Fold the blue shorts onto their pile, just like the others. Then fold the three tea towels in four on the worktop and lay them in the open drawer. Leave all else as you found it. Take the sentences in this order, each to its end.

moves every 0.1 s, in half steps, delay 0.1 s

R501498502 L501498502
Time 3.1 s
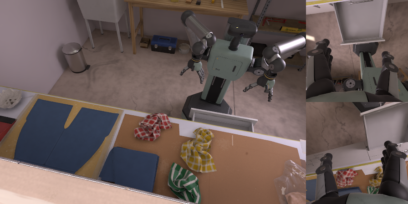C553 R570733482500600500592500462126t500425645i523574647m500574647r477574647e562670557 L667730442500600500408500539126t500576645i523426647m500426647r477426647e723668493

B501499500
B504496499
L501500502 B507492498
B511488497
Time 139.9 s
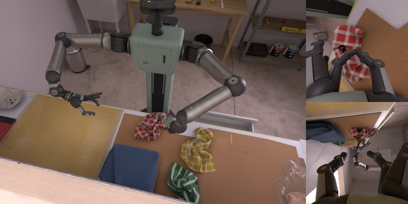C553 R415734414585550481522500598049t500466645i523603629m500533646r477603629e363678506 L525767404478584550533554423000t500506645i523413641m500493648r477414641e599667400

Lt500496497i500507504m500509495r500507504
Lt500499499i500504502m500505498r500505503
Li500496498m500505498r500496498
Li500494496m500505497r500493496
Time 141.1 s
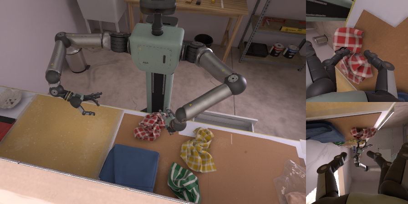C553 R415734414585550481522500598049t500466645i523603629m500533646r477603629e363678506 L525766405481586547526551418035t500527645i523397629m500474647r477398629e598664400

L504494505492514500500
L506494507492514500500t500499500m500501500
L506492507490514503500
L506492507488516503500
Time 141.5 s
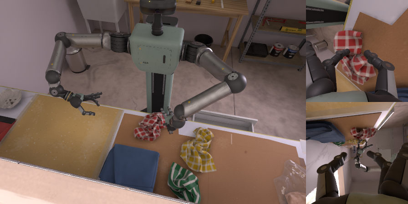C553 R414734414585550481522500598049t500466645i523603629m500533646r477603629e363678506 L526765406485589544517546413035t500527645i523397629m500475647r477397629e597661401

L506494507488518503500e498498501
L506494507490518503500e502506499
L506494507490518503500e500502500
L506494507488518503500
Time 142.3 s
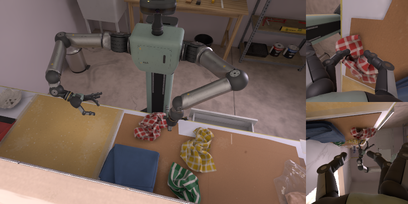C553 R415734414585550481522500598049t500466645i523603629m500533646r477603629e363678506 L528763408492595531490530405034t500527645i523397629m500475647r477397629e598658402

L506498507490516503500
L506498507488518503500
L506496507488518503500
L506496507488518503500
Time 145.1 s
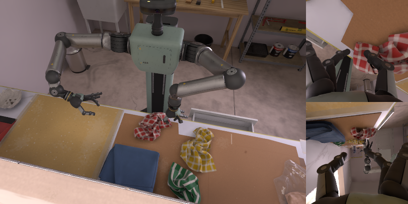C553 R415734414585550481522500598049t500466645i523603629m500533646r477603629e363678506 L533767414500600502408501460034t500527645i523397629m500475647r477397629e594655401

L503508503496516501500
L503510503498514501500
L503516503498512501500
L503522503500510500500e498526492
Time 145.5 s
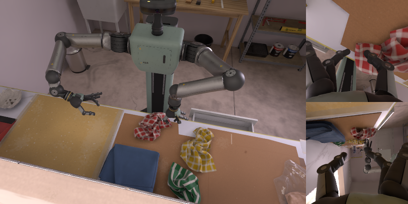C553 R415734414585550481522500598049t500466645i523603629m500533646r477603629e363678506 L533770414500600500404500471034t500527645i523397629m500475647r477397629e593657400

L502526501500508500500e502536491
L502526501500506500500e500536492
L503522503498504501500
L503516503498504501500
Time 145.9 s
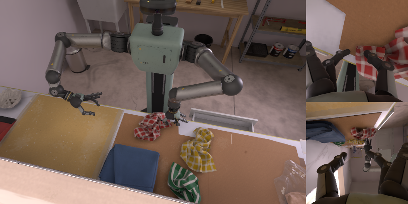C553 R415734414585550481522500598049t500466645i523603629m500533646r477603629e363678506 L533775414500600500403500477034t500527645i523397629m500475647r477397629e593663399

hold
L502502501
hold
Lt500501501
Lt500499501m500503500
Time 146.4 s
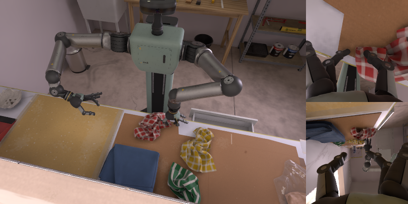C553 R415734414585550481522500598049t500466645i523603629m500533646r477603629e363678506 L533776414499600500402499478033t500526645i523397629m500475647r477397629e593665398

Lt500496501m500505500
Lm500505500
Lt500495500m500505500
Lt500494500m500505500
Lt500494500m500505500
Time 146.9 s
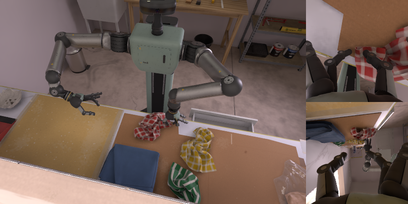C553 R414734414585550481522500598049t500466645i523603629m500533646r477603629e363678506 L532776414499600499402499478025t500523645i523397629m500481647r477397629e593665398

Lt500494500m500506500
Lt500494500m500506500
Lt500494500m500506500
Lt500494500m500506500
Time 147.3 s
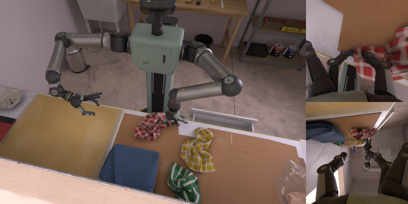C553 R415734414585550481522500598049t500466645i523603629m500533646r477603629e363678506 L532776414499600499402499478015t500519645i523397629m500486647r477397629e593665398

Lt500499500m500506500
Lm500506499
Lm500507499
Lm500508499
hold
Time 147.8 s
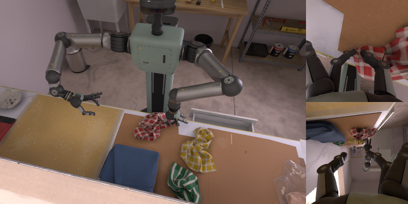C553 R415734414585550481522500598049t500466645i523603629m500533646r477603629e363678506 L533776414499600499402499478008t500517645i523397629m500492648r477397629e593665398

Lt500494498i500501501m500510495
Lt500484494i500504503m500524487r500503503
Lt500476489i500506505m500534477r500506505
Lt500477488i500506505m500533476r500508506
Li500506505m500532477r500506505
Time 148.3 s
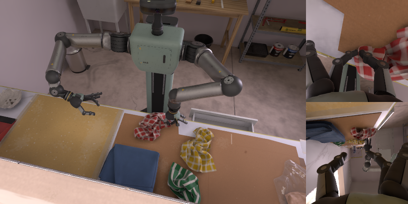C553 R415734414585550481522500598049t500466645i523603629m500533646r477603629e363678506 L533776414500600500402499478000t500513644i523402633m500497646r477403634e593665398

Li500506505r500506505
Lt500478489i500507505r500507505
Li500507505r500506504
Li500504503
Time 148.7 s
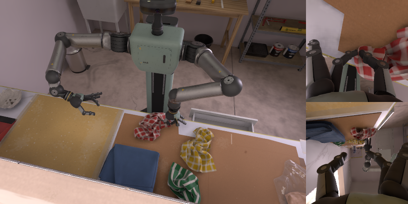C553 R415734414585550481522500598049t500466645i523603629m500533646r477603629e363678506 L533776414500600500402500478000t500513644i523409638m500497646r477409639e593665398

Li500503502r500504502
Li500501500r500504503
Lr500505503
Li500501500r500503502
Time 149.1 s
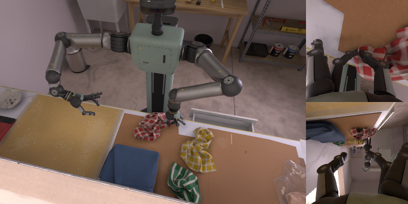C553 R415734414585550481522500598049t500466645i523603629m500533646r477603629e363678506 L533776414500600500402500478000t500513644i523413641m500497646r477413642e593665398

Li500504502r500499499
Li500506503r500499499
Li500506503
Li500505502r500502501
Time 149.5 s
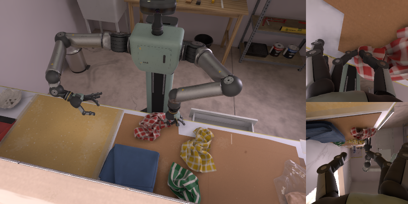C553 R415734414585550481522500598049t500466645i523603629m500533646r477603629e363678506 L533776414500600500402500478000t500513644i523417643m500497646r477415642e593665398

Li500504502r500503502
Li500503501
L501494502r500502501
L500486500r500500499
L499480498r500499499
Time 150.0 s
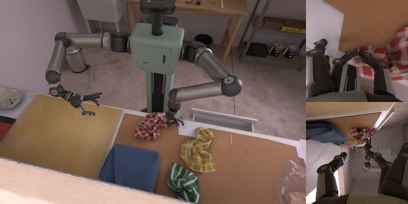C553 R415734414585550481522500598049t500466645i523603629m500533646r477603629e363678506 L533776414500600500402500478000t500513644i523422645m500497646r477418644e593664399

L501474498r500501500
L501472498r500504502
L499474498
L499478498
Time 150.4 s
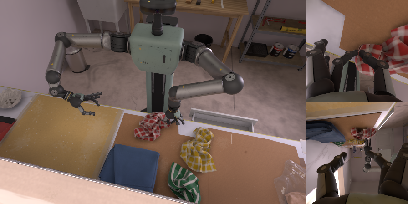C553 R415734414585550481522500598049t500466645i523603629m500533646r477603629e363678506 L532771414500600500402500478000t500513644i523422645m500497646r477419644e594661399

L500482500
Lr500501500
hold
hold
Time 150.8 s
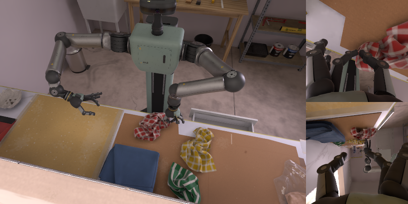C553 R415734414585550481522500598049t500466645i523603629m500533646r477603629e363678506 L532767413500600500402500478000t500513644i523422645m500497646r477422645e595659400

L500490500501498502500
L497480497501496502500
L493472496501494504500
L491466496503492503500
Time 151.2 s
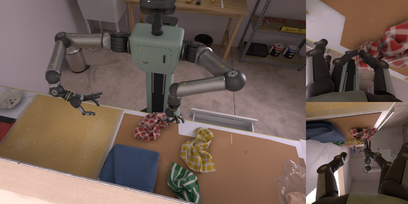C553 R415734414585550481522500598049t500466645i523603629m500533646r477603629e363678506 L531765413499600500403499476000t500513644i523422645m500497646r477422645e596657401

L488460495504490505500
L486452494502486508500
L485444492502484508500e516470518
L483438492502484508500e512466519
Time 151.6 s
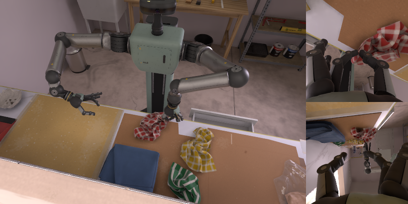C553 R415734414585550481522500598049t500466645i523603629m500533646r477603629e363678506 L528755411494600502406495467000t500513644i523422645m500497646r477422645e599651405

L478432490503482510500
L476430490505480509500
L476430490505480509500
L476430490505480509500
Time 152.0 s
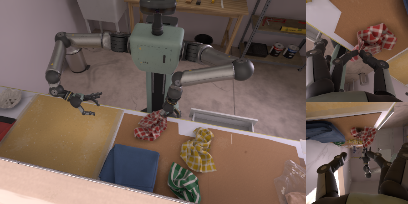C553 R415734414585550481522500598049t500466645i523603629m500533646r477603629e363678506 L523740409488599503412491454000t500513644i523422645m500498646r477422645e603645409

L477432492508482512500
L477434492509484516500e525490520
L478436490510484520500e530494523
L476438490513486521500
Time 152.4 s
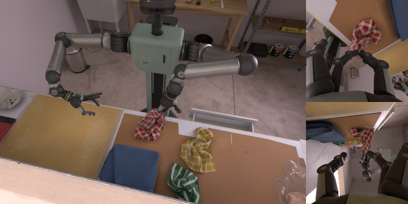C553 R414734414585550481522500598049t500466645i523603629m500533646r477603629e363678506 L517727407479598506419486443000t500513644i523422645m500498646r477422645e606643412

L477440492513486521500
L477442492513484521500
L475442493513486521500
L475442493512486519500
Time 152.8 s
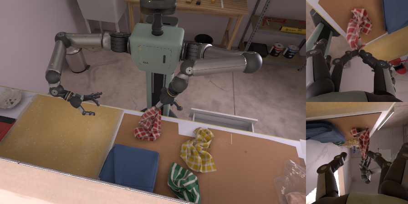C553 R415734414585550481522500598049t500466645i523603629m500533646r477603629e363678506 L511714405463592511429480432000t500513644i523422645m500498646r477422645e612644416

L475442493512486519500
L476446495513486521500
L476444495513484521500
L478444496513484521500e517510508
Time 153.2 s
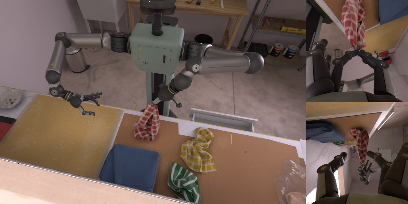C553 R415734414585550481522500598049t500466645i523603629m500533646r477603629e363678506 L505701403448584515440477423000t500513644i523422645m500498646r477422645e616646417

L478444496513486521500e517510508
L479444498513486521500e514514504
L477446499514488521500e511514501
L479446498514490521500
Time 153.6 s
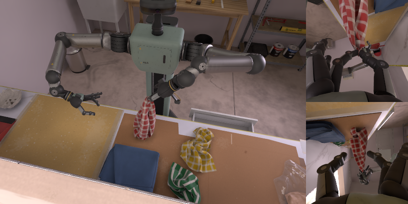C553 R415734414585550481522500598049t500466645i523603629m500533646r477603629e363678506 L499689402434574516453476415000t500512644i523422645m500498646r477422645e619649418

L479446500516490520500
L479446500519492522500
L479448500519492522500
L481446499518492520500
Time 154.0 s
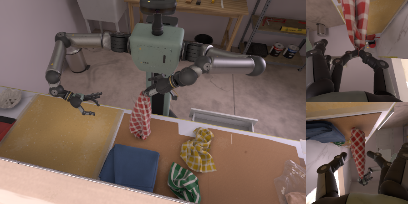C553 R415734414585550481522500598049t500466645i523603629m500533646r477603629e363678506 L493676401421559520464482408000t500512644i523422645m500498646r477422645e621653418

L481446499516492520500
L480448502517492522500
L482452501516492520500
L484456503515494516500
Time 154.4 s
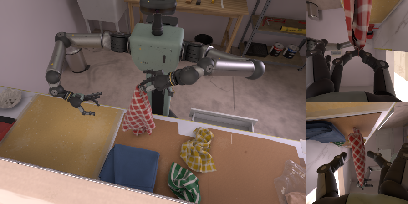C553 R415734414585550481522500598049t500466645i523603629m500533646r477603629e363678506 L488665401413545521471489405000t500512644i523422645m500498646r477422645e621656417

L486460502515494514500
L488466501513494515500
L490472503510496512500e501506498
L495476504507496510500
